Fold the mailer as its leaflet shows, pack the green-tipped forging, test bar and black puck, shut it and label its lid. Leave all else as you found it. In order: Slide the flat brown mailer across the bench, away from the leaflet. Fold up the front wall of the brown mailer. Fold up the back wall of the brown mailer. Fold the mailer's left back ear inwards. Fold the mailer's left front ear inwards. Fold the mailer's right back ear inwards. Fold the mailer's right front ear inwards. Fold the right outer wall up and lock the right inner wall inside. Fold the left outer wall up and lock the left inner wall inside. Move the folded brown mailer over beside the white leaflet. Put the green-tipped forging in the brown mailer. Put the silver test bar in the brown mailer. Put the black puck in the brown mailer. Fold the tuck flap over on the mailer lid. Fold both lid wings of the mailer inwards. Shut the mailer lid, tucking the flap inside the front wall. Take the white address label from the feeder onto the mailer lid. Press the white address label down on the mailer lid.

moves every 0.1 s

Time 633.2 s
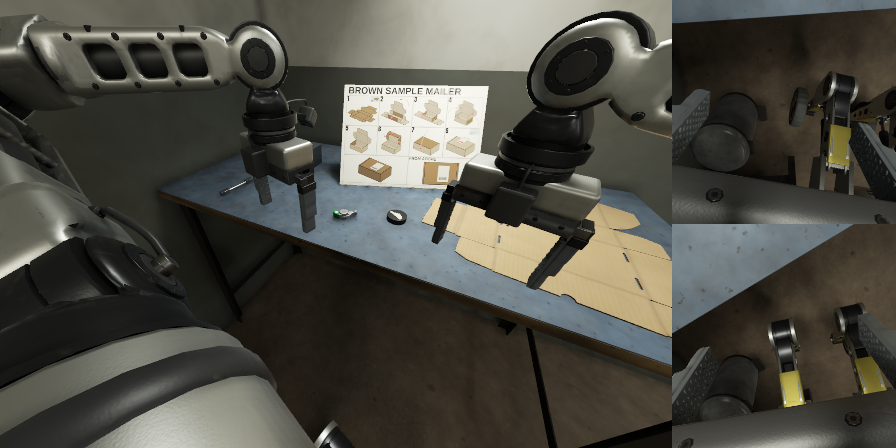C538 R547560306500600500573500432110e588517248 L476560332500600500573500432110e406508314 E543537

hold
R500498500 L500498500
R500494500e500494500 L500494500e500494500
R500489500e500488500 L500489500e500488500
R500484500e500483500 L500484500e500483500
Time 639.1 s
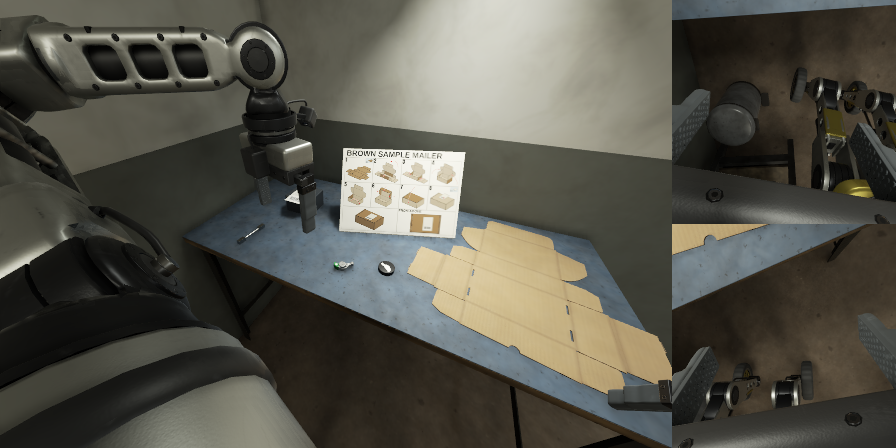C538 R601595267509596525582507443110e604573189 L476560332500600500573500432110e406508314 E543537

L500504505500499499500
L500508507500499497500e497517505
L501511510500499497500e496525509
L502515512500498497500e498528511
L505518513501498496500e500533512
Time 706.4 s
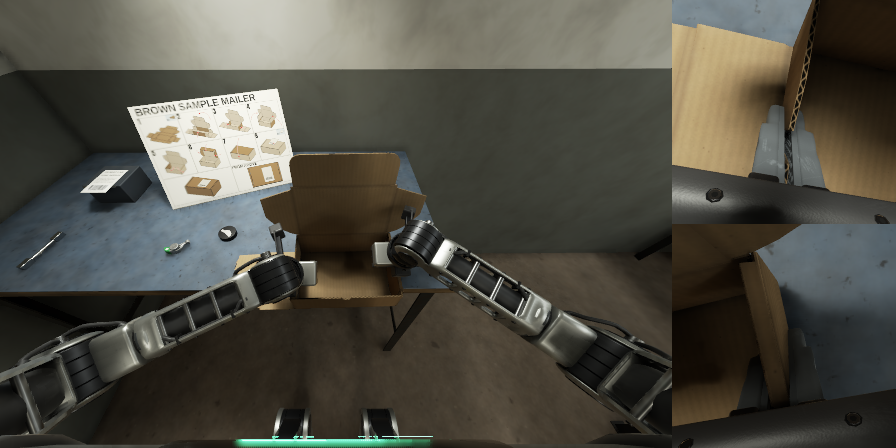C549 R531629329499592540600500502008e588591264 L474628323500584555600500501003e409593263 E500549

R500500501500500500509
hold
R500501501
R501504501499501500500
R501507500
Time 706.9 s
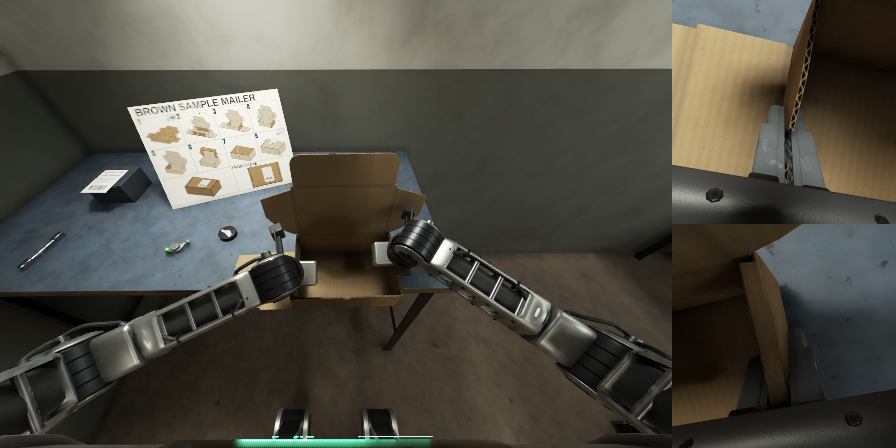C549 R531629329499592540600500502009e588591265 L474628323499584554600500501003e409593264 E500549

R502509500499501500508
R502512500
R502514500
R502515499
R502516499
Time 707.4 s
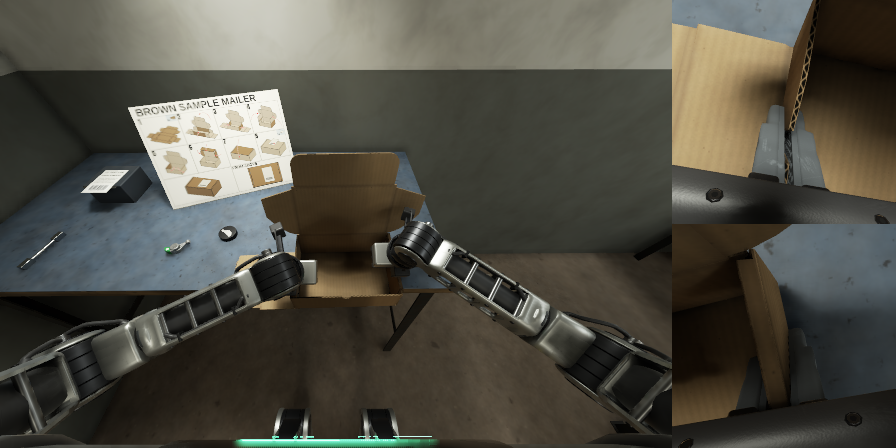C549 R531630329499592540600500502009e588592264 L474629323499585553600500502003e409593264 E500549

R502517499
R502517499
R502515499
R502509499
R502504499499501500490
R502503500
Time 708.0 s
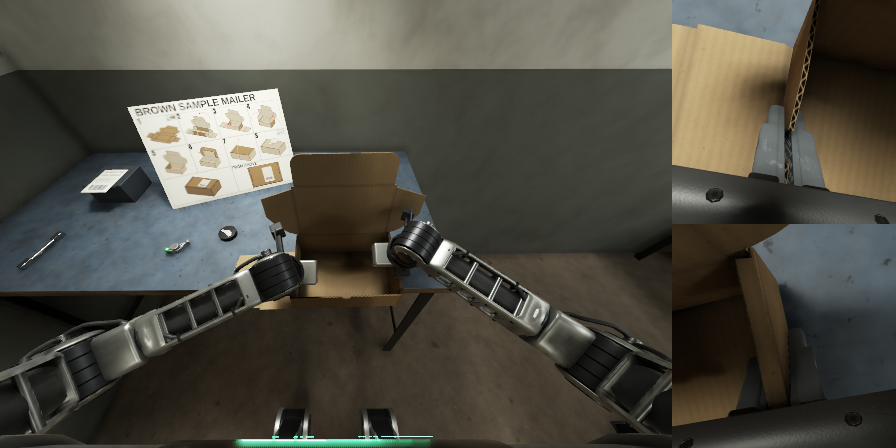C549 R531630329499592539600500502009e588592264 L474628323499584554600500501003e409593264 E500549

R501503500
hold
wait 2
R500500500500500500500
hold
hold
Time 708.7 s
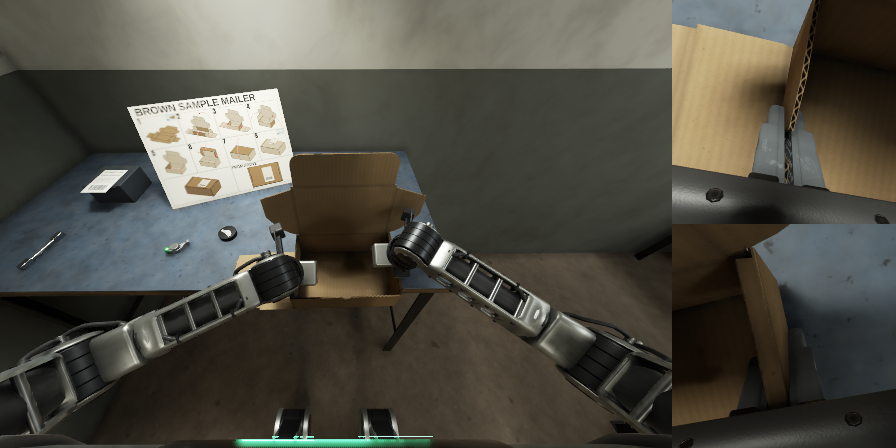C549 R531630329499592540600500502008e588592264 L474628323499584554600500501003e409593263 E500549

hold
R500501501499500500508
hold
hold
R501504501
R501507500499501500500
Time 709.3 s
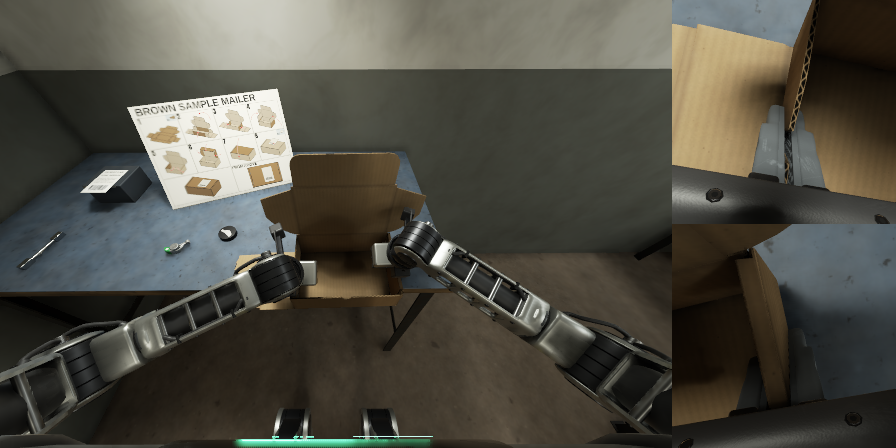C549 R531630329499592540600500502009e588592264 L474628323499584554600500501003e409593264 E500549

R502510500
R502513500
R502516500
R502518500
R502520500
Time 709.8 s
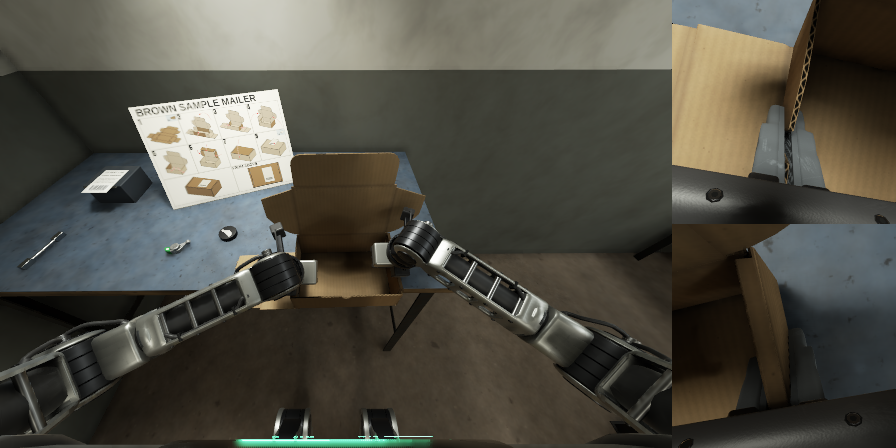C549 R531630329499592539600500502009e588592265 L474629323499585553600500502003e409593264 E500549

R502521500
R502521500
hold
R502517500
R502512500
R502507500
